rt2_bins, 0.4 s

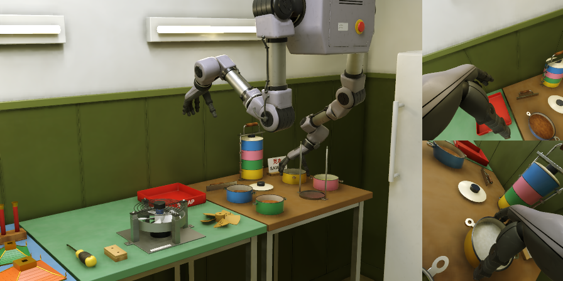R 424 -336 39, 0 0 -100, 75 66 0, 96, tips 17 -14 122, 26 108 121, 5 109 121, -16 109 118, -43 116 93. L 423 195 381, 4 -34 -94, -100 -3 -3, 96, tips 15 12 123, 26 -105 124, 5 -106 125, -16 -106 122, -40 -102 103. Base. Camera -1087 1392 664, 76 -62 -20, -63 -77 -1

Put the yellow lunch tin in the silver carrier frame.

0 128 128 128 128 128 128 20 128 128 128 127 120 130 128 121 129 129 118 129 128 128 128 128 128 128 128 128 128 0 128 128 128 128 128 128 128 128 128 128 128 128 128 128 128 128 128 128
